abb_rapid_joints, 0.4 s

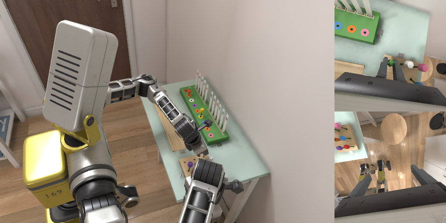R joints -12 114 35 127 122 -92 48, 298 -286 261, 0 0 -100, 0 -100 0, 110. L joints 77 17 -88 100 49 -84 80, 493 2 75, 49 -4 -87, -7 -100 1, 15. Torso joints 350. Base. Camera 114 -502 947, 26 64 -72, 93 -37 1
T_ROB_R: MoveAbsJ [-11.5,114.4,35.0,127.5,122.2,-91.7,48.0], vmax, fine, tool0;
T_ROB_R: g_MoveTo 110.0;
T_ROB_L: MoveAbsJ [77.1,17.5,-87.9,100.0,48.7,-84.4,79.9], vmax, fine, tool0;
T_ROB_L: g_MoveTo 15.4;
Set_torso [349.5];
Set_base [0.0,0.0,0.0];

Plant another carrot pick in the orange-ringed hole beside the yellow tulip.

T_ROB_R: MoveAbsJ [-11.6,114.5,35.0,127.5,122.2,-91.6,48.1], vmax, fine, tool0;
T_ROB_L: MoveAbsJ [79.5,19.4,-86.2,102.2,51.6,-86.1,79.0], vmax, fine, tool0;
T_ROB_L: g_MoveTo 0.4;
Set_base [-0.1,0.0,0.0];
